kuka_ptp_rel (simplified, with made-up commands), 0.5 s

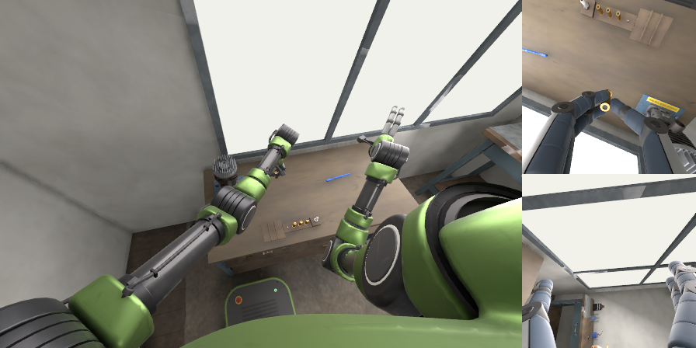R joints 40 10 121 0 -81 0, 548 -615 535, 77 -64 0, 0 0 100, 126, tips 0 -87 139, 12 86 140, -12 85 140. L joints -42 51 41 -19 -113 -39, 580 -193 310, 9 -18 -98, -22 95 -20, 1, tips 0 8 145, 12 -9 147, -12 -11 146. Torso joints 834. Base. Camera 105 -19 1029, 56 -12 -82, -22 -98 0

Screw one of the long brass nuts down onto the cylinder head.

R: GRIP(125.6)
L: PTP_REL {A1 5.28, A2 2.42, A3 -5.97, A4 17.38, A5 0.02, A6 31.89}
L: GRIP(0.0)
